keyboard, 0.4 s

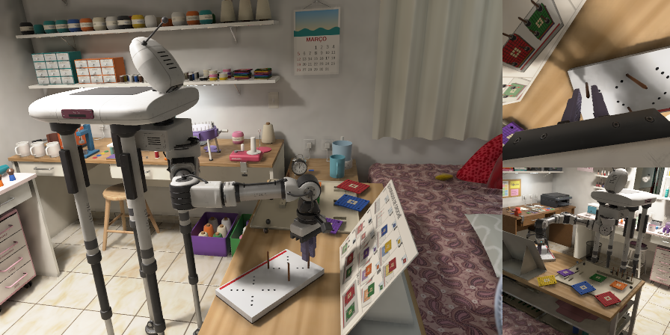R 143 652 988, 0 100 0, -75 0 -67, 20. Base. Camera 723, -2 34 94, 100 5 0

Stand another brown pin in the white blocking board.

> r28 w9 q1
